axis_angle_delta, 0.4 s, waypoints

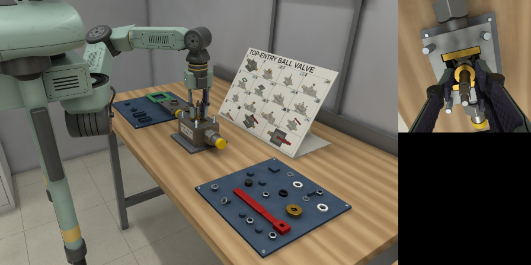R 586 16 102, 0 1 -100, 97 -23 0, 28. Base. Camera 73 -834 534, 46 76 -46, 85 -52 0

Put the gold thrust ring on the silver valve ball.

position: 0.0 0.0 -1.3; rotation: -0.50 -0.73 -0.46 0.1; gripper: 2.7
base: 0.0 0.0 0.0
